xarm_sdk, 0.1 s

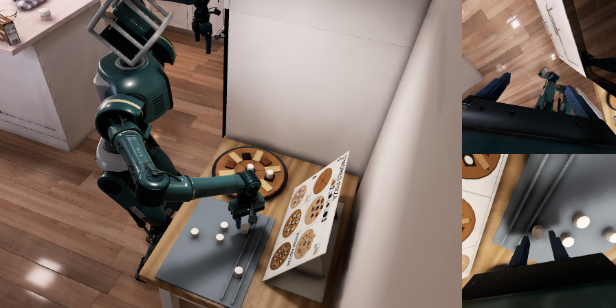R 471 -373 61, -1 0 -100, -89 -46 1, 39. L 221 444 264, 1 0 -100, 52 -85 0, 110. Base. Camera 459 -1181 1176, -4 71 -70, 100 8 3
right.set_servo_cartesian([471.1, -373.2, 61.0, 179.5, 0.1, -62.3])
right.set_gripper_position(301)
left.set_servo_cartesian([220.7, 443.6, 264.4, 179.9, -0.4, 31.6])
left.set_gripper_position(850)
base.move(0.0, 0.0, 0.0)

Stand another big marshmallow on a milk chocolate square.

right.set_servo_cartesian([471.3, -371.3, 46.9, 179.7, 0.5, -62.3])
right.set_gripper_position(278)
left.set_servo_cartesian([220.5, 443.7, 264.4, 179.9, -0.4, 31.6])
base.move(-0.1, -0.2, 0.0)
